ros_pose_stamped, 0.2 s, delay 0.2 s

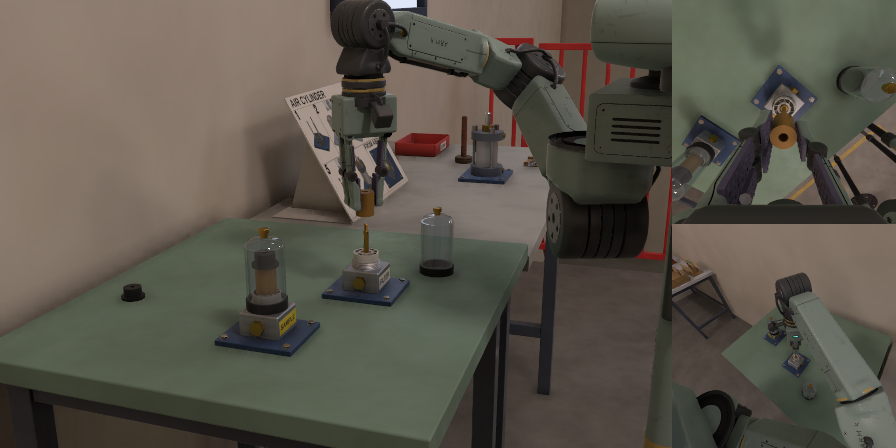R 552 32 154, 0 0 -100, -68 -73 0, 26. Base. Camera 41 1046 434, 47 -84 -28, -88 -48 -2
pose: {position: {x: 0.5523, y: 0.0317, z: 0.1536}, orientation: {x: 0.930, y: -0.368, z: -0.001, w: 0.001}}
gripper: {position: 0.0261}
base: {forward: 0.0000, left: 0.0000, turn_left: 0.000}

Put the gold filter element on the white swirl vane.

pose: {position: {x: 0.5514, y: 0.0316, z: 0.1410}, orientation: {x: 0.930, y: -0.368, z: 0.000, w: 0.000}}
gripper: {position: 0.0185}
base: {forward: -0.0002, left: -0.0002, turn_left: 0.000}
